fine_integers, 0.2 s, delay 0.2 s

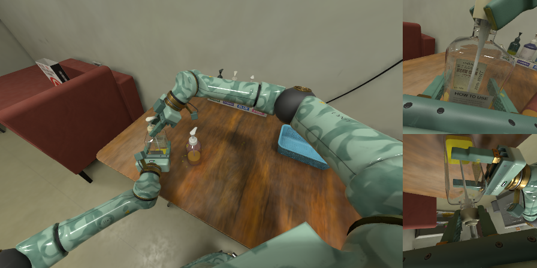R 564 13 182, 1 71 -70, -100 0 -1, 31. L 575 9 81, 94 -32 -13, -32 -95 -2, 72. Base. Head -20 48. Camera 167 -27 557, 63 -23 -74, -34 -94 0
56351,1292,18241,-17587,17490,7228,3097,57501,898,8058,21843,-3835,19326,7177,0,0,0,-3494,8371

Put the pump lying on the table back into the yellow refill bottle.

56239,1457,17886,-17618,17571,7264,2362,57529,925,8060,21828,-3787,19312,6633,-8,-9,-2,-3468,8367
